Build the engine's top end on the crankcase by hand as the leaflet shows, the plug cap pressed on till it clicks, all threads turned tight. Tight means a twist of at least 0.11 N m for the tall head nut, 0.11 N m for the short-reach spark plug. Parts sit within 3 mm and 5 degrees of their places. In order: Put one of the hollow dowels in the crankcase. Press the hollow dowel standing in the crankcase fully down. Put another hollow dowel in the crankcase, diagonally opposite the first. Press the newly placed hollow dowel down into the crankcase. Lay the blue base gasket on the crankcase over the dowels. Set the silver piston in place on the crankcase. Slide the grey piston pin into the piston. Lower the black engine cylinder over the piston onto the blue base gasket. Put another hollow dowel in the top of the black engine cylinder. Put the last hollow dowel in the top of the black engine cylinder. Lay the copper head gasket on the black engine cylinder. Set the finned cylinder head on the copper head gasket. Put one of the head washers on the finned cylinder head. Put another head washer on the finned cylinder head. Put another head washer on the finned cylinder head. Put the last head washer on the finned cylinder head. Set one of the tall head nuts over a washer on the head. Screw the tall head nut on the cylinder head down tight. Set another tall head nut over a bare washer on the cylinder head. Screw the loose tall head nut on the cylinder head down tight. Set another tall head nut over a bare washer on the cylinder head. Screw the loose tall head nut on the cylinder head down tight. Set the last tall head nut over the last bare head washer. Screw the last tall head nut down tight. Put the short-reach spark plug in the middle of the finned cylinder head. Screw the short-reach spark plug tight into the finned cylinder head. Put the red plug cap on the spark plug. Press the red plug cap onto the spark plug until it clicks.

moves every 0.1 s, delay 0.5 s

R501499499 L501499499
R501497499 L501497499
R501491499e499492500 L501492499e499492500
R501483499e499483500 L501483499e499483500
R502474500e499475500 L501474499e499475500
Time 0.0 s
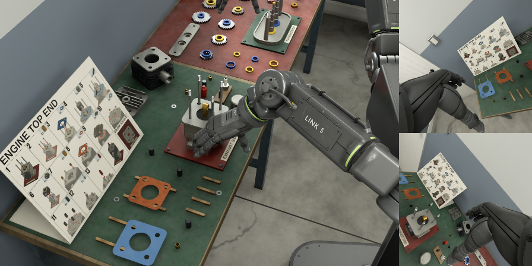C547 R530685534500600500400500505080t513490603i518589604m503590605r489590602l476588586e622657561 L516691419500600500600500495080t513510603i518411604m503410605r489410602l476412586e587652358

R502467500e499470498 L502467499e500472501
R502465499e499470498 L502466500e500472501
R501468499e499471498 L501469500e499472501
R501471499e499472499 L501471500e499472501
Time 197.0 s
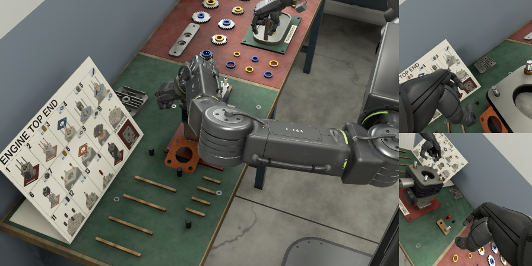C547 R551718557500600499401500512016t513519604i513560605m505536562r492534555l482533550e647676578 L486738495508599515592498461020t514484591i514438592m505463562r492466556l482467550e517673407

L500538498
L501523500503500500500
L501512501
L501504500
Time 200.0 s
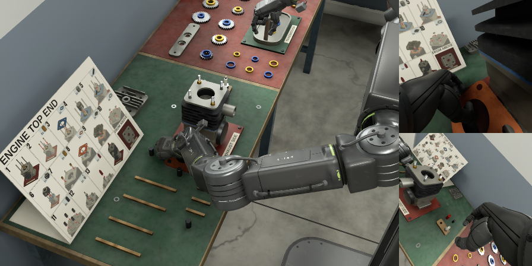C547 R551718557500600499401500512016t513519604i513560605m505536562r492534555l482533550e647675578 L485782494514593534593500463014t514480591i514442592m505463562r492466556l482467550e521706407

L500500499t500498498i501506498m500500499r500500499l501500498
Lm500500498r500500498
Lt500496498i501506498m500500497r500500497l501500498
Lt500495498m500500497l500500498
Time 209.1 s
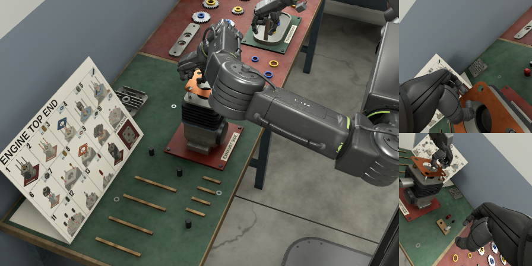C547 R551718557500600499401500512016t513519604i513560605m505536562r492534555l482533550e646676578 L500729513503600496593495463009t515477592i515448591m505463557r492466551l482466546e523664432

hold
hold
hold
hold
Lt499495497i501504498
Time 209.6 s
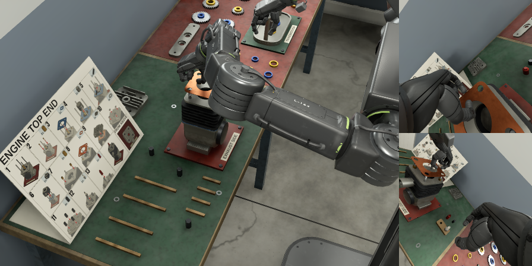C547 R551718557500600499401500512016t513519604i513560605m505536562r492534555l482533550e646676578 L499729513505600495593493463009t515477592i515448591m505463557r492466551l482466546e523665432

hold
L501501498
L501503498
L501505498
L500506499
L500506499
L501505499
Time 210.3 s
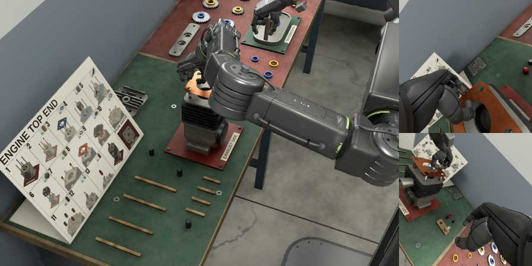C547 R551718557500600499401500512016t513519604i513560605m505536562r492534555l482533550e646676578 L499729513505600495593493463009t514477592i515447591m505463557r492466551l482466546e523665432

L501503498
hold
hold
hold
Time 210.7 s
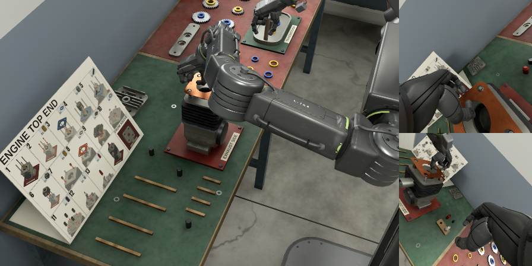C547 R551718557500600499401500512016t513519604i513560605m505536562r492534555l482533550e646676578 L499731513505600495593493463009t514477592i515447591m505463557r492466551l482466546e523666432

hold
hold
hold
hold
hold
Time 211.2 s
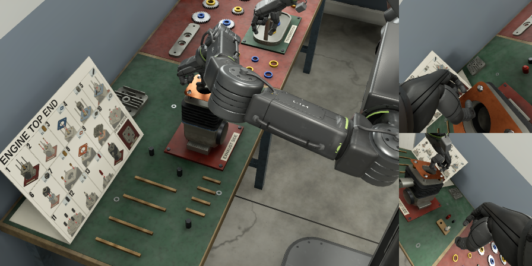C547 R551718557500600499401500512016t513519604i513560605m505536562r492534555l482533550e646676578 L499732513505600495593493463009t514477592i515447591m505463557r492466551l482466546e523667432

hold
L501501499500499500500
L501503499500498500500
L501505499500498500500
L501506499500498500500
L501507499
L501507499
L501506499
hold
Lt500495497i500504499
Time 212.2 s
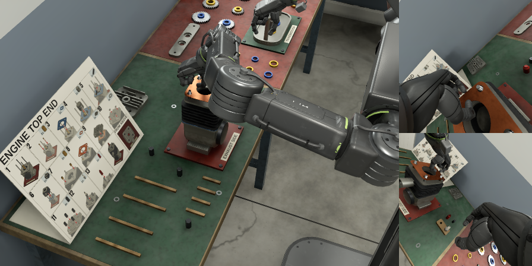C547 R551718557500600499401500512016t513519604i513560605m505536562r492534555l482533550e646676578 L500734513505600495593493465009t514477591i515447591m505463557r492466551l482466546e523667433

hold
hold
hold
hold
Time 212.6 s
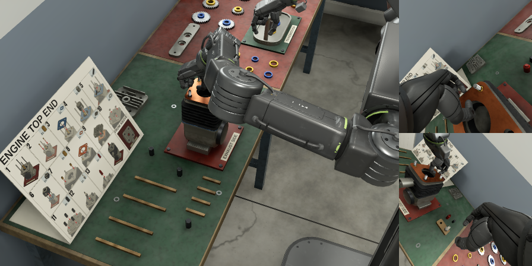C547 R551718557500600499401500512016t513519604i513560605m505536562r492534555l482533550e646676578 L500736513505600495594493466009t514477591i515447591m505463557r492466551l482466546e523669433

hold
hold
hold
hold
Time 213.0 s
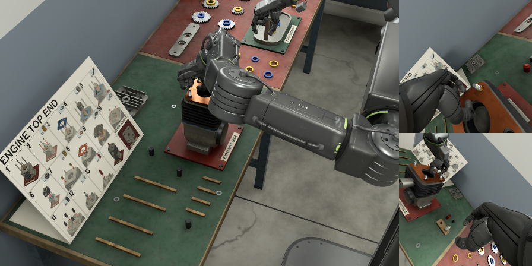C547 R551718557500600499401500512016t513519604i513560605m505536562r492534555l482533550e646676578 L500736513505600495594493466009t514477591i515447592m505463557r492466551l482466546e523669434

L501499498
hold
L501499498500501500500
hold
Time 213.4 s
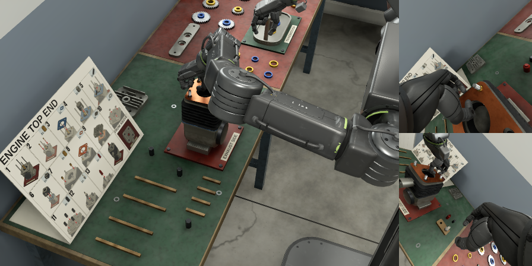C547 R551718557500600499401500512016t513519604i513560605m505536562r492534555l482533550e646676578 L500736513505600495594493466009t514477591i515447592m505463557r492466551l482466546e523669434

hold
hold
Lt500498498i500502499
Lt499500500i500501500
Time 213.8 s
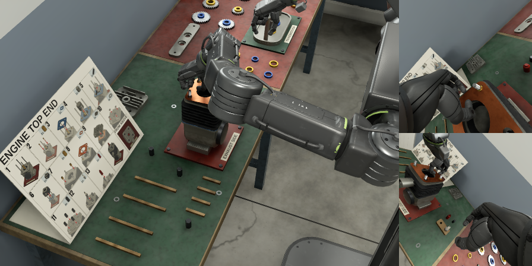C547 R551718557500600499401500512016t513519604i513560605m505536562r492534555l482533550e646676578 L500736513505600495594493466009t514477591i515447592m505463557r492466551l482466546e523669433

Lt500501500i500499500
Lt500502500i500498500
Lt500503500i500497500
Lt499505500i499494500m500500501r500500501l500500501
Li499494500m500500503r500500502l500501502
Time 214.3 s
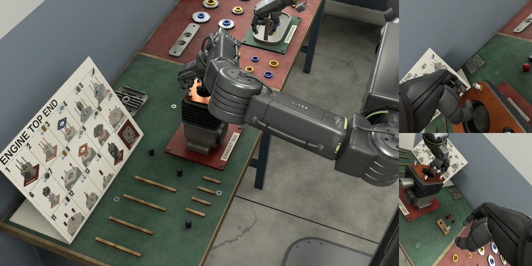C547 R551718557500600499401500512016t513519604i513560605m505536562r492534555l482533550e646676578 L500736513505600495593493465009t514477591i515447592m505463557r492466551l482466546e523669433

Lt500502499m500500504l500501502
Li500498499r500500502l500501502
Lm500500502
Lr500500502l500500501
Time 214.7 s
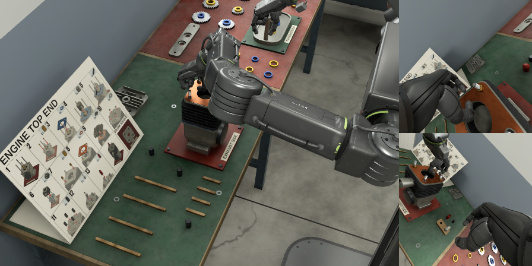C547 R551718557500600499401500512016t513519604i513560605m505536562r492534555l482533550e646676578 L500736513505600495593493465013t514479591i515445592m505463557r492466551l482466546e523669433

Lm500500501l500500501
Ll500500501
Lr500500501
hold
hold
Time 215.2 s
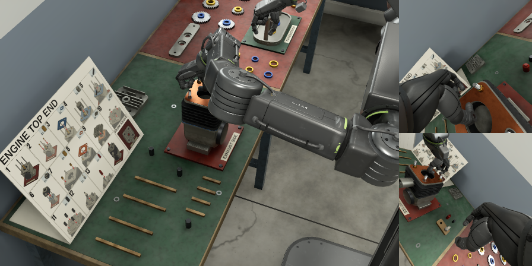C547 R551718557500600499401500512016t513519604i513560605m505536562r492534555l482533550e646676578 L500736513505600495593493465018t514482590i514439591m505464561r492466554l482467549e523669433

L501489498
L500478498501499500500e502486499
L500469494e501481494
L500466488501500500500
L500472472501502501500
L499480455501504501500
L498487441501505501500
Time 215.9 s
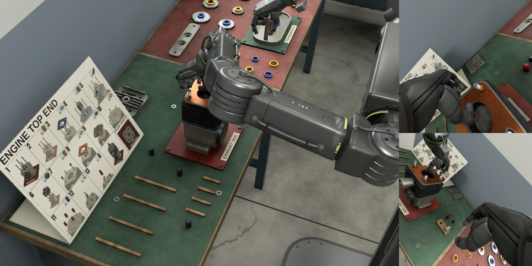C547 R551718557500600499401500512016t513519604i513560605m505536562r492534555l482533550e646676578 L500735513505600495593493465018t514482590i514439591m505463562r492466555l482467550e523669433

L498490434501506500500e493487433
L498491431501506500500
L499491431501507500500
L499491430500507501500
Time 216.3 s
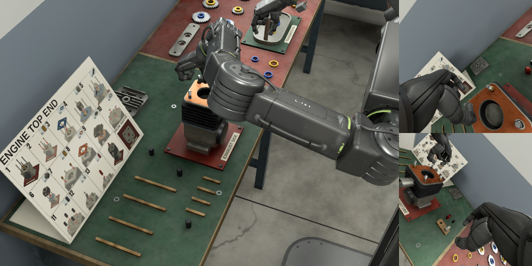C547 R551718557500600499401500512016t513519604i513560605m505536562r492534555l482533550e646675578 L500725508504600496593494464018t514482590i514439591m505463562r492466555l482467550e522662428

L499491430500507501500
L499491430500506500500e517503427
L498491430501506500500e523506428
L499492431501506500500e529509428
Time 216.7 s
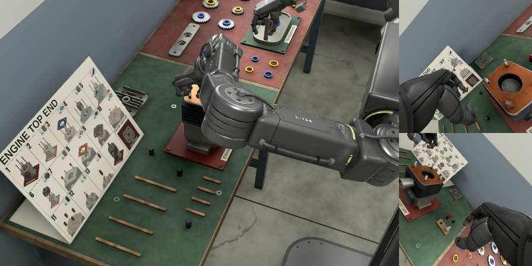C547 R551718557500600499401500512016t513519604i513560605m505536562r492534555l482533550e646675578 L498722488503600498591496458018t514482590i514439591m505463562r492466555l482467550e520658407

L498492431501507501500
L499492431501507501500
L498492431500507501500
L499493434500506500500
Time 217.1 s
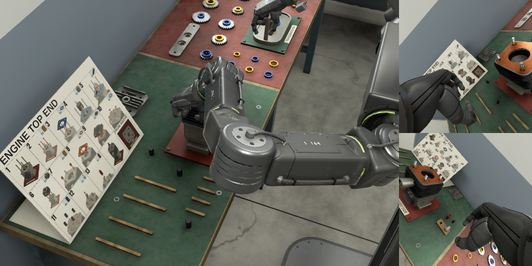C547 R551718557500600499401500512016t513519604i513560605m505536562r492534555l482533550e647676578 L498719465502600498587498451018t514482590i514439591m505463562r492466555l482467550e523658383

L499495439500506500500
L500503455
L500510472
L500510486500501500500
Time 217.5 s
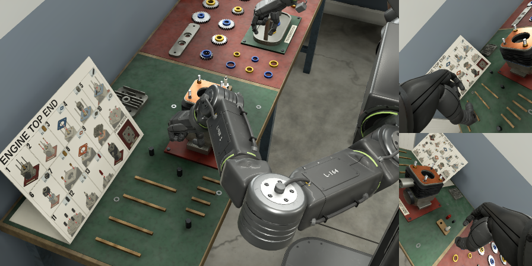C547 R551718557500600499401500512016t513519604i513560605m505536562r492534555l482533550e647676578 L497716443500600500583500445018t514482590i514439591m505463562r492466555l482467550e534662360

hold
hold
hold
hold
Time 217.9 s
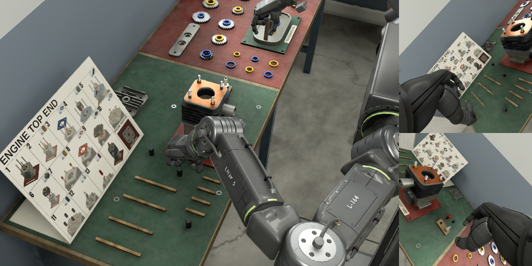C547 R551718556500600499401500512016t513519604i513560605m505536562r492534555l482533550e646675578 L497715425500600501580500440018t514482590i514439591m505463562r492466555l482467550e547672343

L501500500
L501500500
B505500500
B515500500
B526500499
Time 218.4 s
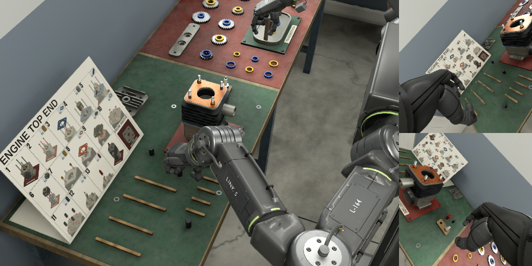C547 R551718557500600499401500512016t513519604i513560605m505536562r492534555l482533550e646675578 L497717423500600501580500440018t514482590i514439591m505463562r492466555l482467550e550674341

B535500499
B543500499
B549500499
B553500499
B555499499
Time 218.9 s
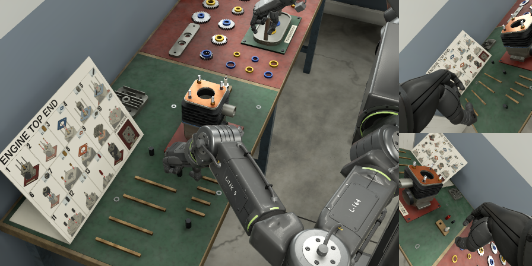C547 R550717557499600499401499512016t513519604i513560605m505536562r492534555l482533550e644675579 L495717423500600501580501440018t514482590i514439591m505463562r492466555l482467550e547674342

B555499499
B552500499
B548500499
B542500499
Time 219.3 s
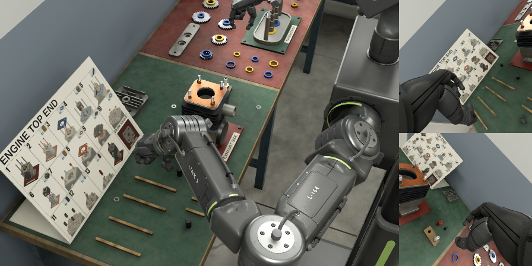C547 R532718564500600499401500512016t513519604i513560605m505536562r492534555l482533550e627675585 L477718431500600500580500439018t514482590i514439591m505463562r492466555l482467550e530674349

B534500499
B525500499
B515500500
hold
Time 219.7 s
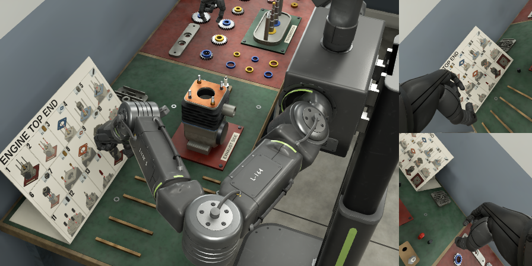C547 R510718574500600499401500512016t513519604i513560605m505536562r492534555l482533550e606675594 L455718441500600500579500439018t514482590i514439591m505463562r492466555l482467550e508674358

hold
B500500500
Rt499499501i500502501m500500502
Rt499491502i501510502m499501513
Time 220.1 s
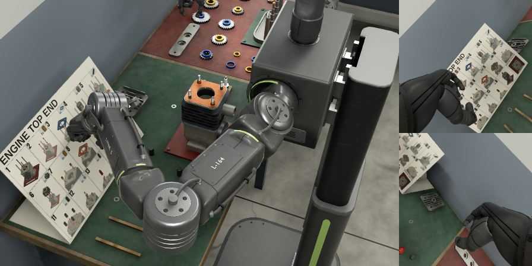C547 R496718580500600499401500513016t513519604i513560605m505536562r492534555l482533550e592676600 L440718447500600500579500439018t514482590i514439591m505463562r492466555l482467550e494674364

Rt500481501i503520501m499516533
Rt500475499i506524499m499537540
Rt500479497i505518497m501546527
Ri504510498m501538510
